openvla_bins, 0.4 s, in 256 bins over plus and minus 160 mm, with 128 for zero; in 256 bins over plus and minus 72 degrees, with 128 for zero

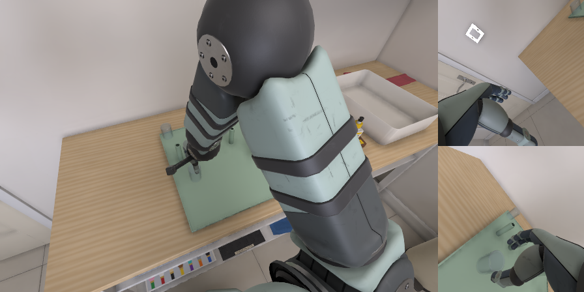R -80 50 632, 0 66 75, -38 -69 61, 56, tips 12 5 104, 20 74 105, 5 73 105, -9 34 55. L -494 200 351, 0 66 75, 54 63 -56, 81, tips 13 10 103, 18 -89 104, 3 -89 105, -11 -90 102. Base. Head -33 48. Camera 600, 0 -66 -75

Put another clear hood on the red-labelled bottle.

128 130 131 128 128 128 176 128 128 128 128 128 128 128 128 128 128 128 128 128 128 128 128 128 128 255 128 128 128 128 128 128 128 128 128 128 128 128 128 128 128 128 128
